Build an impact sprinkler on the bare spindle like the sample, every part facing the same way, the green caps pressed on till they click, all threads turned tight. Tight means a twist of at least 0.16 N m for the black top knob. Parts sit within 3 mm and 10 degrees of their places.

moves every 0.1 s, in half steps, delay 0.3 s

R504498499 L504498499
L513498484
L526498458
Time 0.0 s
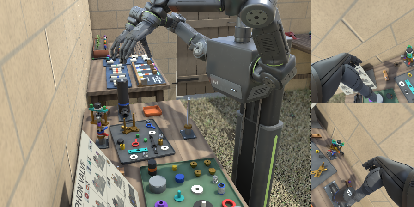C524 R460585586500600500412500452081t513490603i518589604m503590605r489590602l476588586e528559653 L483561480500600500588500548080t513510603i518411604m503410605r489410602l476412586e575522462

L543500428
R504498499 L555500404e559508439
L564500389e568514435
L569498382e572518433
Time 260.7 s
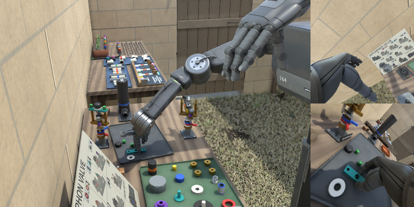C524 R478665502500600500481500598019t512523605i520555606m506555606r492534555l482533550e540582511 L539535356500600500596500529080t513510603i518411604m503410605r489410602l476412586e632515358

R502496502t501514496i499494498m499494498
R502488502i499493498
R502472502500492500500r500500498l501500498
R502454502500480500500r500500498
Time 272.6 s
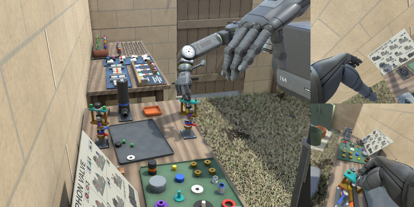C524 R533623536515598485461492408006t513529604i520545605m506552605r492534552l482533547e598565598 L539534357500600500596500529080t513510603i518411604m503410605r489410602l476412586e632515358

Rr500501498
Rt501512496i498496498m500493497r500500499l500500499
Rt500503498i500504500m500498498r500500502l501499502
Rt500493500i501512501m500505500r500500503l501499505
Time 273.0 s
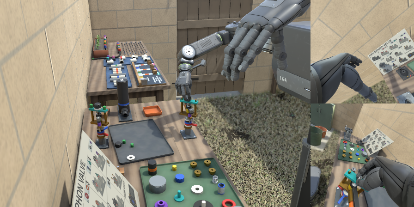C524 R534622536515598485461492408005t513530604i520543605m505552605r492534550l482533545e598565598 L539534356500600500596500529080t513510603i518411604m503410605r489410602l476412586e632515358

Rt500489501i501514501m500511502r500500503
Rt500488501i500512500l500500503
Rt500493501i500506500m500505501r500500502
Rt500498500m500502500l500500501
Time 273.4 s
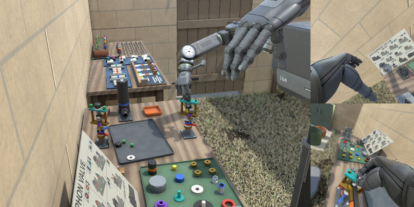C524 R534623537515598485461492408007t513530603i520548605m505550604r492534551l482533546e598565598 L539534357500600500596500529080t513510603i518411604m503410605r489410602l476412586e632515358

Rr500500502l500500501
R502494500504500499500r500500502
R498482498513500496500
R485474493515500494500
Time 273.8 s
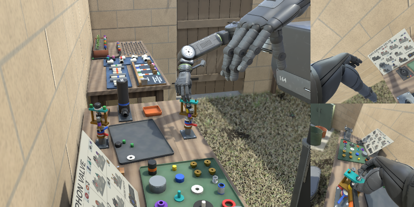C524 R533623536515598485461492408028t513519604i520560605m505559605r492534554l482533549e598565598 L539535357500600500596500529080t513510603i518411604m503410605r489410602l476412586e632515358

R462472485513500496500
R441476478507500497500
R421480474
R416494471
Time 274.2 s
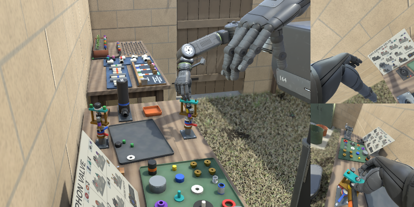C524 R533621536517598490461497408027t513519604i520560605m505559605r492534555l482533550e596564597 L539534357500600500596500529080t513510603i518411604m503410605r489410602l476412586e632515358

R415516473501502504500
R415540473503504509500
R408560470504504511500e406486443
R396574468506506513500e398498434
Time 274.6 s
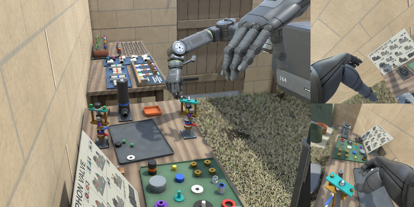C524 R521618533519598493462501408027t513519604i520560605m505559605r492534555l482533550e583560594 L539535357500600500596500529080t513510603i518411604m503410605r489410602l476412586e632515358

R386582464506506513500
R382586464506508513500
R381586461506508515500
R386582464506508515500
